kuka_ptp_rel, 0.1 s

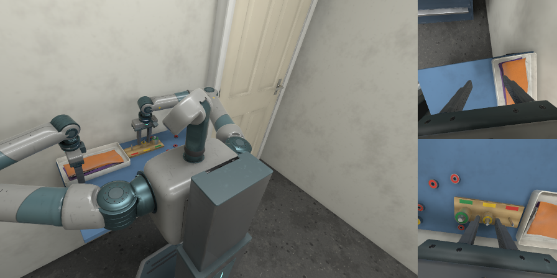R joints 97 27 -97 106 -95 83 -100, 610 -77 853, 17 0 -98, 0 100 0, 44. L joints 96 61 -82 137 92 -94 -14, 461 285 911, 17 0 -99, 99 1 17, 90. Torso joints 577. Base. Camera -339 334 1620, 59 -57 -57, -62 -77 14

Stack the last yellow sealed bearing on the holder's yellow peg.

R: PTP_REL {A1 0.41, A2 -0.02, A3 0.31, A4 -0.15, A5 0.51, A6 0.36, A7 -0.19}
